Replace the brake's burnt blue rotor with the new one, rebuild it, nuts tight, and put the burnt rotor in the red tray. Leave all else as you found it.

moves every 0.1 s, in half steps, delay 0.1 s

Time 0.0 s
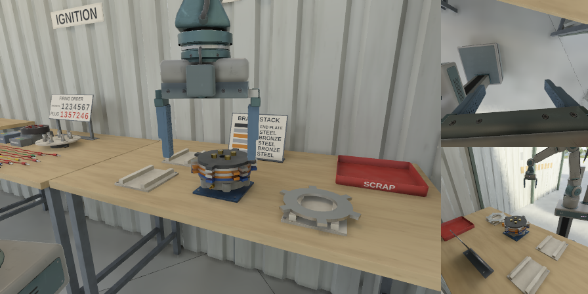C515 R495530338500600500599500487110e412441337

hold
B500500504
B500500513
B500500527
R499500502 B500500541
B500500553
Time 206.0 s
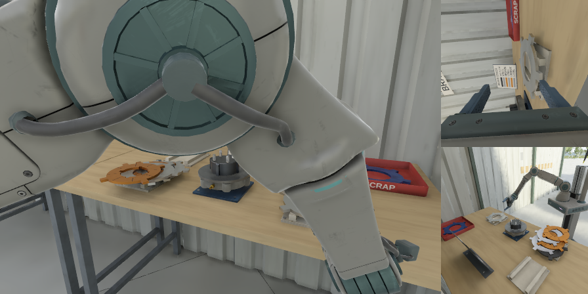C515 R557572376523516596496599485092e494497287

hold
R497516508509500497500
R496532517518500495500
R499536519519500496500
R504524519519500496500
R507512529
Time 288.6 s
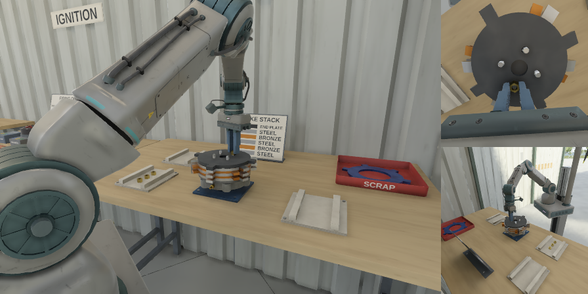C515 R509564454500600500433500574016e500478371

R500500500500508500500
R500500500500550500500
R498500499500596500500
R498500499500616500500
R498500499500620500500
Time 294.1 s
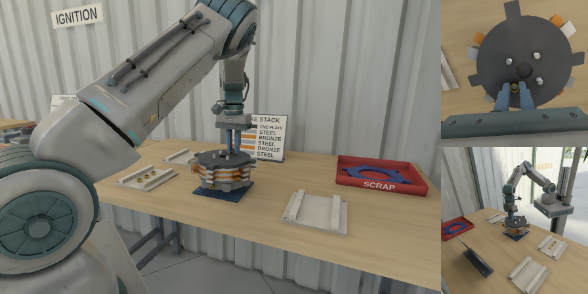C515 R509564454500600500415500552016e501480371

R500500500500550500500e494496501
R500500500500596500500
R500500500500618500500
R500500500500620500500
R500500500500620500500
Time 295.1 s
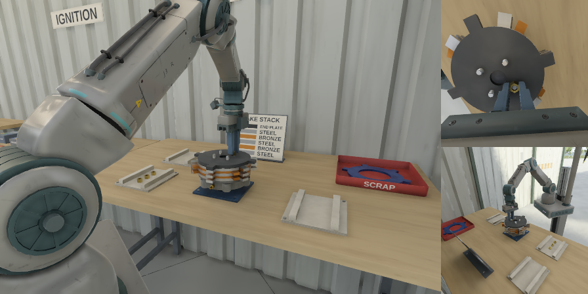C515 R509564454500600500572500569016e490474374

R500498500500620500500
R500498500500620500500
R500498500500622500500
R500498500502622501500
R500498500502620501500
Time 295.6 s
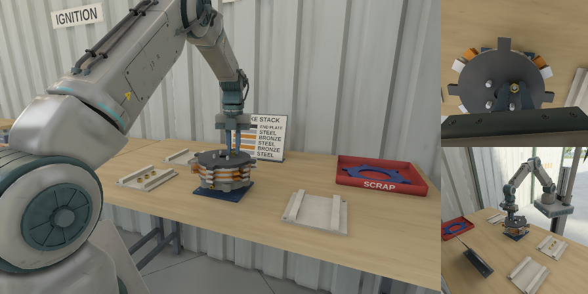C515 R509564454500600500594500465016e482472377

R500498500499620502500
R500498500499620502500
R500498500500622500500
R498498499500622500500
R498498499500620500500
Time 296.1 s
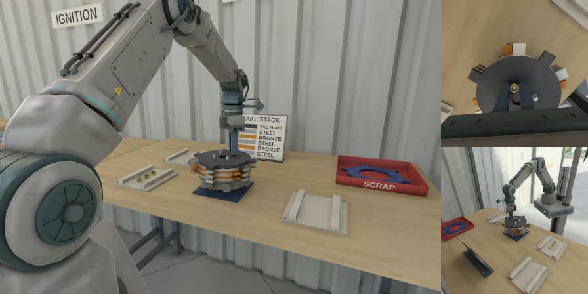C515 R509564454500600500497500400016e473472381

R498498499500620500500
R498498499500612500500
R498498499500572500500
hold
hold
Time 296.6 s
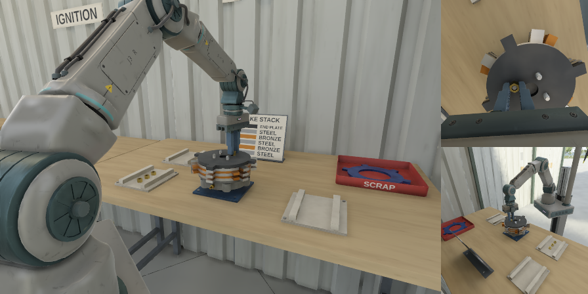C515 R509564454500600500429500430016e467472384

hold
R499496497500500500514
hold
hold
hold
R500502500500472500500
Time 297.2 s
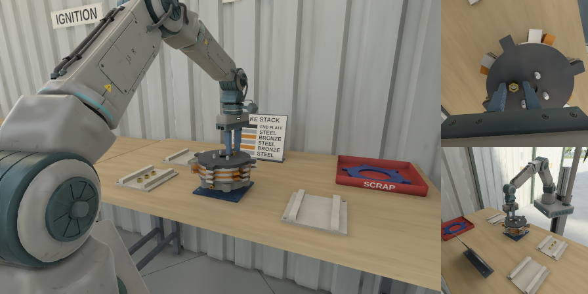C515 R509564454500600500429500430030e467472384

R500502500500424500500
R500500500500392500500
R503500499500380500500
R502500501500378500500
R500500500501380498500
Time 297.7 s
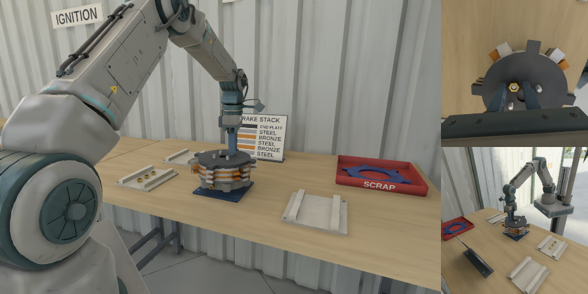C515 R509564454500600500502500400030e474472381

R500500500501380498500
R500498500500380500500
R501500498500380500500
R501500498500378500500
R500500500500378500500
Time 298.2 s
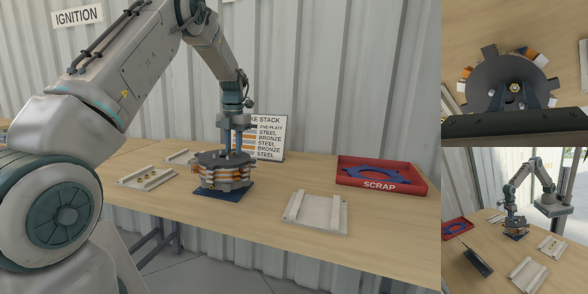C515 R509564454500600500591500458030e482471377

R500500500500380500500
R500500500501380498500
R500500500501380498500
R500500500498380499500
R500500500498380499500
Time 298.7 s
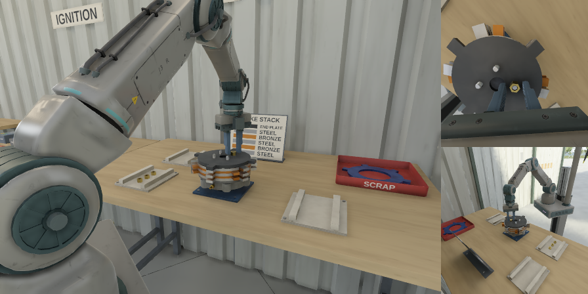C515 R509564454500600500584500555030e488473375

R500500500500378500500
R501502498500378500500
R503500499501398498500
R500500500500432500500
R498500499500464500500
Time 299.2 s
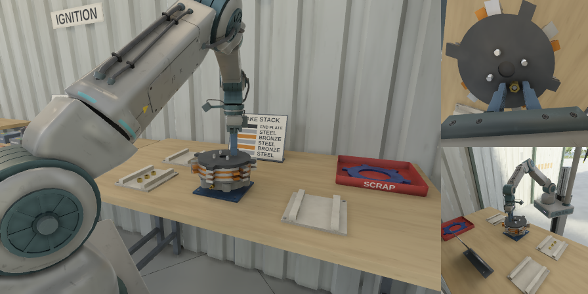C515 R509564454500600500485500599030e496476372

R500500500500486500500
R500500500500496500470
hold
hold
hold
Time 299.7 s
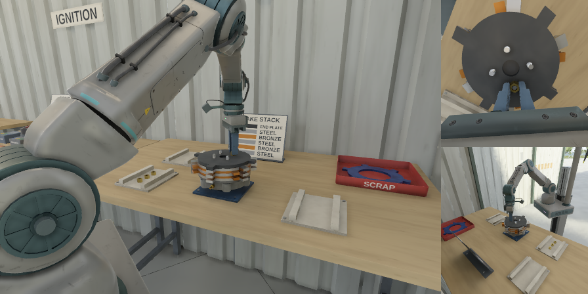C515 R509564454500600500474500597016e497477372

R500500500500528500500
R500500500502576501500
R500500500502608501500
R498500499500618500500
R498500499500620500500
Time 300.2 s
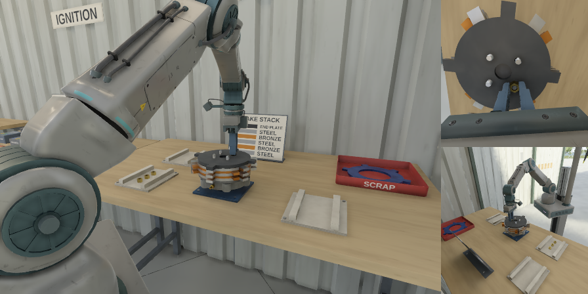C515 R509564454500600500532500595016e493475373

R498500499499622502500
R500500500499622502500
R500500500499620502500
R500498500500620500500
R500498500500622500500
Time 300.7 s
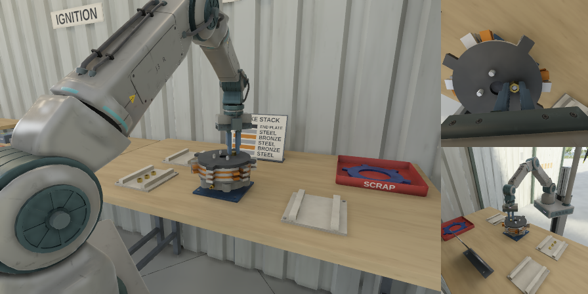C515 R509564454500600500600500501016e484472377

R498498499500622500500
R498498499500620500500
R498498499499620502500
R498498499501620503500
R498498499500620500500
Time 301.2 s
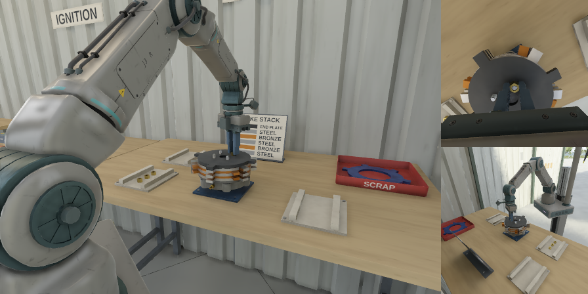C515 R509564454500600500544500410016e476471380

R498498499500622500500
R498498499500622500500
R498498499499620502500
R498498499499620502500
R498498499500620500500
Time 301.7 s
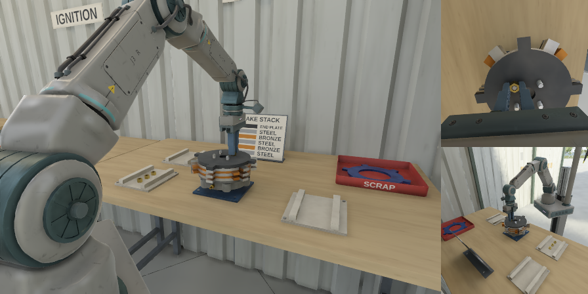C515 R509564454500600500438500422016e468472384

R498498499500606500500
R498498499500578500500
R498498499500548500500
R498498499500522500500
hold
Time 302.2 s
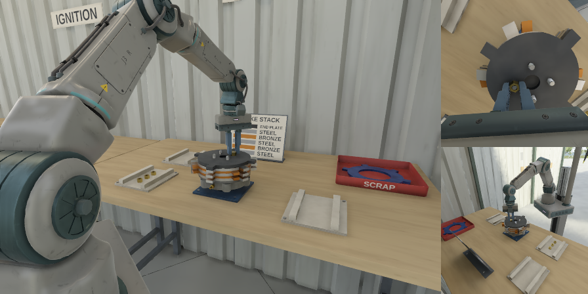C515 R509564454500600500404500471017e464473386

R498498496
hold
hold
R498498496499552502500
R498498496499596502500
R497498498499586502500
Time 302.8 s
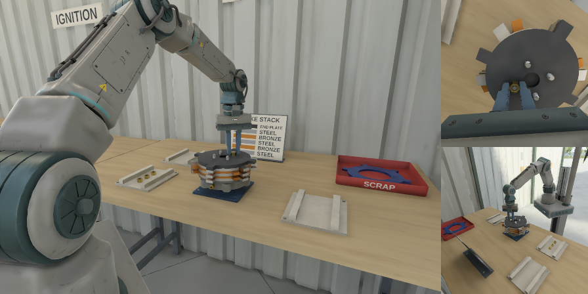C515 R510564454500600500400500506019e461474387

R497500501500552500500
R497500501500524500500
hold
hold
R498500499500498500512
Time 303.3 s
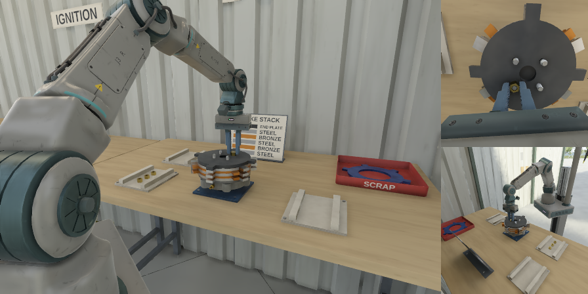C515 R510564454501600500405501530018e460475388

hold
hold
R501500498
R498496499499498502500
R489476502500490500500
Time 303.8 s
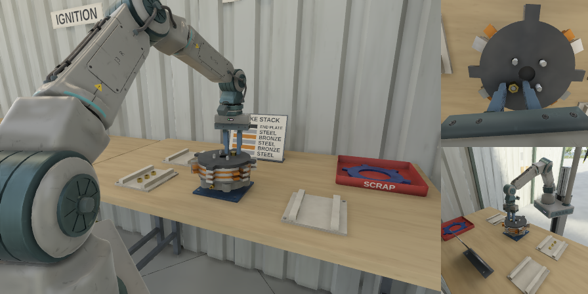C515 R509564454500600500404500529030e460475387

R473460511500474500500
R434468523500438500500
R399488536500404500500
R384502540500388500500
R387510540500386500500
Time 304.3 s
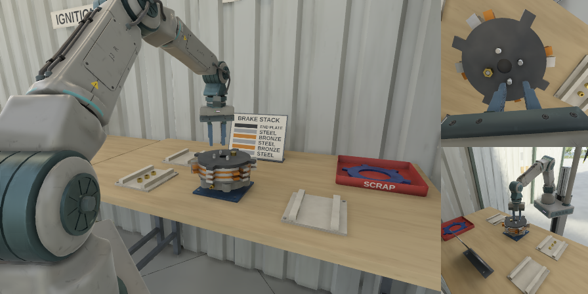C515 R490558461500600500406500466030e454471385

R394518540500386500500
R397526539500386500500
R401534537500386500500
R404540535500386500500
R408546532502386501500
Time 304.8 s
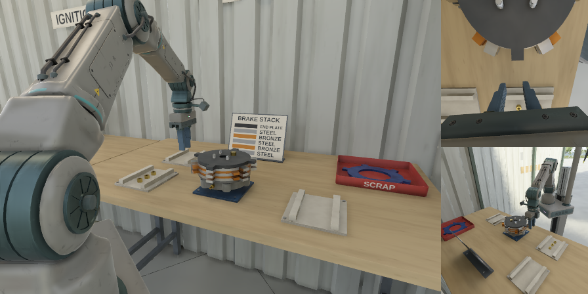C515 R462566471501600500485500401030e449476389

R408550532502386501500
R409550531500386500500
R411548532500386500500
R417546531500394500500
R430540525502410501500
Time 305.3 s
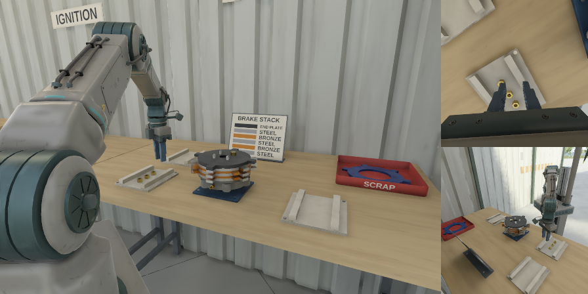C515 R438579479500600500578500437030e445489398

R458524515502446501500
R487506506
R498498499500498500500
hold
R503504499
